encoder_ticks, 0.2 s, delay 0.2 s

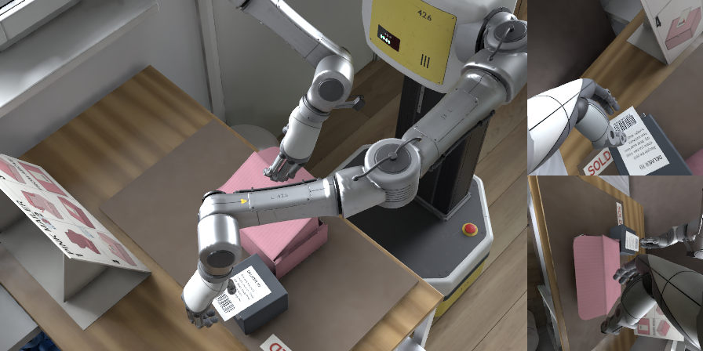R joints 116 35 -102 131 77 -79 76, 500 -23 200, 0 -58 -81, 83 46 -33, 85, tips 10 0 134, 24 101 135, 6 101 136, -12 102 131. L joints 86 22 -74 44 83 -75 28, 811 92 116, -40 8 -91, -89 18 41, 45, tips 14 -20 134, 25 -82 136, 7 -81 136, -12 -82 131. Torso joints 696. Base. Camera 1228 713 1591, -39 -43 -82, -71 71 -4
3371,2448,885,3536,2921,1152,2915,85,10,0,134,24,101,135,6,101,136,-12,102,131,3022,2295,1201,2549,2992,1193,2368,45,14,-20,134,25,-82,136,7,-81,136,-12,-82,131,696,0,0,2048

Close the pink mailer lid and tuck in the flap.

3392,2287,837,3560,2818,958,3365,85,10,0,134,24,100,135,6,101,135,-12,103,131,3022,2295,1201,2549,2992,1193,2368,45,13,-20,134,25,-81,136,7,-81,136,-11,-82,131,696,0,0,2048
